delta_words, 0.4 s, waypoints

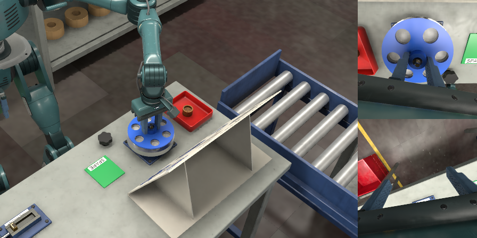R -450 980 865, 0 100 0, 83 0 56, 110. L -4 1071 955, 0 100 1, -85 0 -52, 33. Base. Camera 1151, 5 73 68, 100 -7 0

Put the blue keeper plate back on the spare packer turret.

L left 1 down 2 tipaway 0 open 14
